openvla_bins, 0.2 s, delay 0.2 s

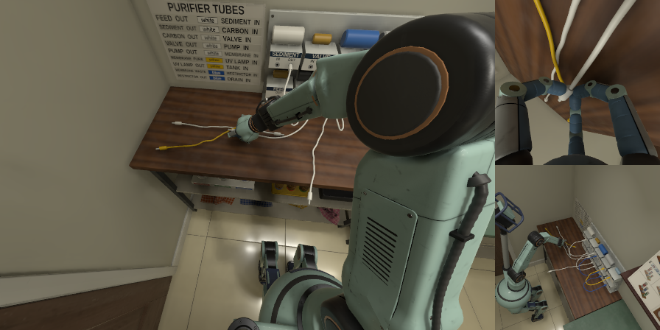R -47 -122 692, -49 8 87, -15 97 -18, 8, tips 0 -26 131, 5 -2 134, -4 -1 133. Base. Head 6 60. Camera 565, 0 -50 -87

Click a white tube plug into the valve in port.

134 136 127 103 142 107 42 128 128 128 128 128 128 128 128 128 128 128 128 128 128
